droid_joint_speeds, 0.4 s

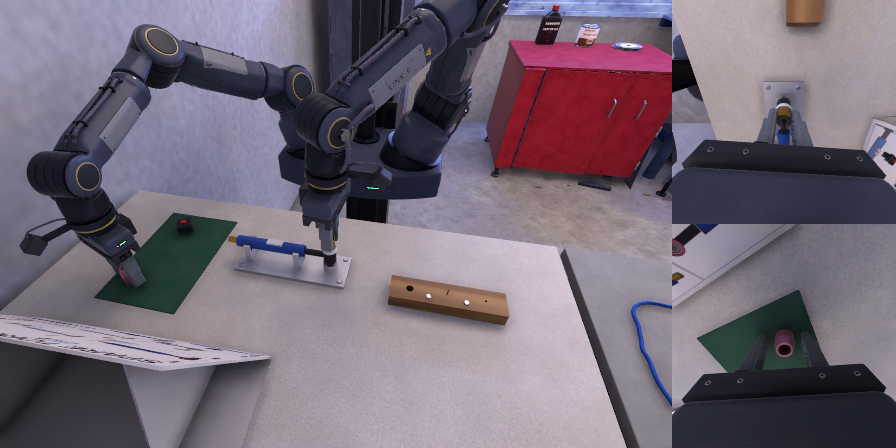R joints 25 56 28 56 -45 74 -156, 615 -350 23, 0 0 -100, -32 -95 0, 48. L joints -19 45 9 82 -27 65 -55, 505 25 89, 0 0 -100, 100 -8 0, 20. Torso joints 502. Base. Camera 944 154 519, -73 -19 -65, -24 97 -2

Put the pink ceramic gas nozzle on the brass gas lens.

[0.00, 0.00, 0.00, 0.00, 0.00, 0.00, 0.00, 0.56, 0.26, 0.04, 0.42, 0.01, -0.31, 0.10, -1.77, 1.00, 0.000, 0.000, 0.000, 0.000]
